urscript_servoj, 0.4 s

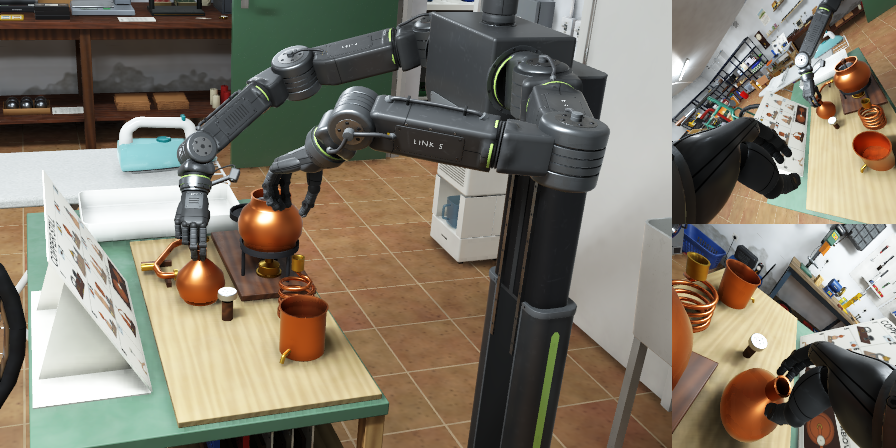R joints 73 28 -103 58 126 -42 -67, 593 -118 118, 0 1 -100, 26 97 0, 35, tips 13 15 104, 20 63 105, 5 63 105, -8 34 56, -18 33 50. L joints 85 72 -82 104 108 -56 -29, 513 265 360, 5 -8 -100, -57 82 -9, 22, tips 13 -22 104, 18 -57 105, 3 -57 105, -11 -57 102, -23 -59 92. Torso joints 914. Base. Camera 870 1462 856, -31 -87 -39, -95 31 6
servoj([1.2674, 0.4925, -1.7918, 1.0107, 2.1964, -0.7298, -1.1702]) # right
rq_move(143) # right
set_thumb([0.013, 0.015, 0.104]) # right
set_index([0.020, 0.063, 0.105]) # right
set_middle([0.005, 0.063, 0.105]) # right
set_ring([-0.008, 0.034, 0.056]) # right
set_little([-0.018, 0.033, 0.050]) # right
servoj([1.4848, 1.2534, -1.4237, 1.8119, 1.8899, -0.9689, -0.5042]) # left
rq_move(186) # left
set_thumb([0.013, -0.022, 0.104]) # left
set_index([0.018, -0.057, 0.105]) # left
set_middle([0.003, -0.057, 0.105]) # left
set_ring([-0.011, -0.057, 0.102]) # left
set_little([-0.023, -0.059, 0.092]) # left
set_torso([0.914])
set_base([0.000, 0.000, 0.0000])

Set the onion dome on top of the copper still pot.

servoj([1.2691, 0.4913, -1.7966, 1.0095, 2.2013, -0.7272, -1.1720]) # right
rq_move(197) # right
set_thumb([0.013, 0.026, 0.104]) # right
set_index([0.020, 0.053, 0.105]) # right
set_middle([0.005, 0.052, 0.105]) # right
set_little([-0.017, 0.033, 0.050]) # right
set_base([0.000, 0.000, -0.0001])
